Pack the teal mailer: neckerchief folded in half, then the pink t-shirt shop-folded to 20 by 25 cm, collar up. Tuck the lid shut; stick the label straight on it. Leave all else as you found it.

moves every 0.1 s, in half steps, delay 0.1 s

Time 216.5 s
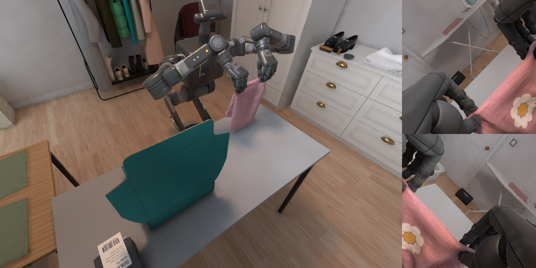C545 R545624445515599492577483438002t515532624i522549625m502549626r487547622l472549609e452610432 L575623466501599483473516595002t516469624i521452625m508451626r488453621l472451609e625612542

R495450509498500498500 L495450507496500499500
R495454507498500498500 L495454507496500499500
R495458507497500496500 L497458508496500499500
R495462505 L497462506
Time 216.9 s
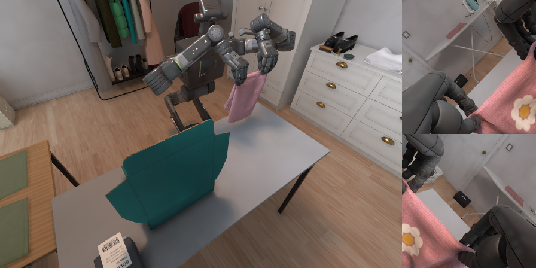C545 R544615447517598491577481438002t515532624i522549625m502549626r487547622l472549609e453605433 L574614467502598481473519594002t516469624i521452625m508451626r488453621l472451609e624607541

R498466504498500498500 L498468504498500500500
R499472504 L498472504498500498500
R499478504 L500476502
R498484502 L500484502498500500500
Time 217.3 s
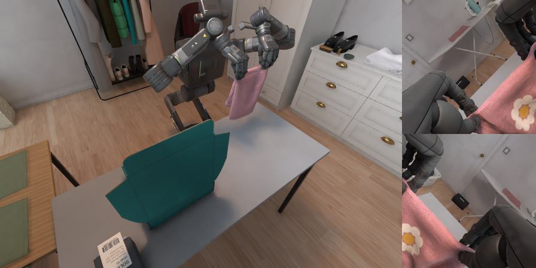C545 R544609447518598490576480439002t515532624i522549625m502549627r487547622l472549609e454603434 L574609467503598480473520594002t516469624i521452625m508451626r488453621l472451609e623604541

R498492502498500498500
hold
hold
hold
